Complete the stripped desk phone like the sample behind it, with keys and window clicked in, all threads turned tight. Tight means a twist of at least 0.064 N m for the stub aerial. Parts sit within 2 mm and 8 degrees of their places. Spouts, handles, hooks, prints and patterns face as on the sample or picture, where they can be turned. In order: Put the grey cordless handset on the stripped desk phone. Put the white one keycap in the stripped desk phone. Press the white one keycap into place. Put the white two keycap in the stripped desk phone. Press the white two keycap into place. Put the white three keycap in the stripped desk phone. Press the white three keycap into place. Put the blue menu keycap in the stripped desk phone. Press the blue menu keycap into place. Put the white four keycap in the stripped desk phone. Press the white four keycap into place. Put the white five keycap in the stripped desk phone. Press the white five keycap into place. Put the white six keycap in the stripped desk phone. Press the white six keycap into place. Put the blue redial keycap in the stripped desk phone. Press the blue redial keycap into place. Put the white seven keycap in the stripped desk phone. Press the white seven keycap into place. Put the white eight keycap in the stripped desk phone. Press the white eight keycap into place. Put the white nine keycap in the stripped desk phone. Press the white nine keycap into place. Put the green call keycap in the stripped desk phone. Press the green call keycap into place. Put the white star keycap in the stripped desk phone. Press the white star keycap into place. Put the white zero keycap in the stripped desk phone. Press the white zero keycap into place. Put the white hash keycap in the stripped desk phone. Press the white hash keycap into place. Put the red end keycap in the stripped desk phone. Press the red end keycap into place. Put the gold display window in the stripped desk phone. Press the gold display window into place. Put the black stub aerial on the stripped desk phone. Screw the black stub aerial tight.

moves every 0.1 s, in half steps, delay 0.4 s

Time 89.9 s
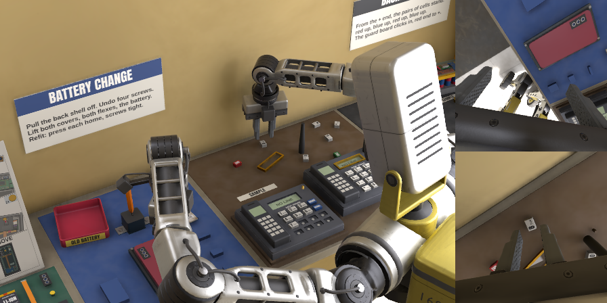C537 R519799660498600509597499526028e587742628 L467763523500600500523500597110e480725454

R501514498501500503500
R501526498
R501524498
R499516497500500500472
R500508500
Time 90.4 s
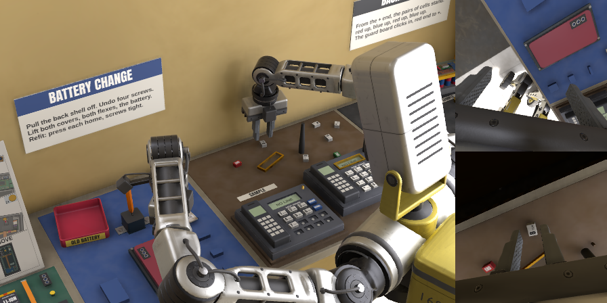C537 R518800661497600509594500534028e587743628 L467763523500600500523500597110e480725454

hold
hold
R501500498
R503490488500506500500
R507476473500514500500
